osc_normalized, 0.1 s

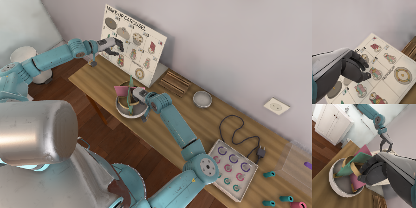R 460 87 149, 7 23 -97, 17 96 24, 3, tips 15 36 124, 24 54 125, 6 54 125. L 598 349 212, 49 -13 -86, -84 22 -50, 15, tips 15 -32 125, 24 -62 125, 7 -61 125. Base. Camera 172 -249 923, 37 29 -88, 63 -78 1

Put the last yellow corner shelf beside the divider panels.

[0.000, 0.000, 0.046, 0.000, 0.000, 0.000, 0.86, 0.000, 0.000, 0.000, -0.002, 0.010, 0.001, 0.000, 0.010, 0.001, 0.000, 0.000, 0.000, 0.000, 0.000, 0.000, 0.70, 0.000, 0.000, 0.000, 0.000, 0.000, 0.000, 0.000, 0.000, 0.000, 0.000, 0.000, 0.000]
